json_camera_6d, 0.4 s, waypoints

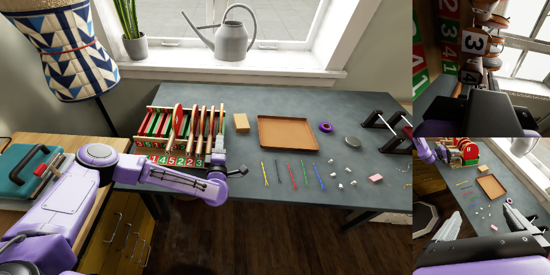R 560 61 377, -48 -5 87, 49 -84 22, 94. L 51 17 711, 10 -72 68, 0 -69 -73, 27. Camera 639, 0 -68 -73
{"right": {"position": [0.560, 0.061, 0.377], "rotation": [-0.725, -0.534, -0.434, 0.491, -0.844, 0.218], "gripper": 0.094}, "left": {"position": [0.051, 0.017, 0.711], "rotation": [-0.994, -0.077, 0.072, 0.000, -0.685, -0.728], "gripper": 0.027}}

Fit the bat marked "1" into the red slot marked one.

{"right": {"position": [0.560, 0.062, 0.376], "rotation": [-0.726, -0.534, -0.434, 0.491, -0.844, 0.217], "gripper": 0.094}, "left": {"position": [0.042, -0.082, 0.605], "rotation": [-0.994, -0.077, 0.072, 0.000, -0.678, -0.735], "gripper": 0.017}}
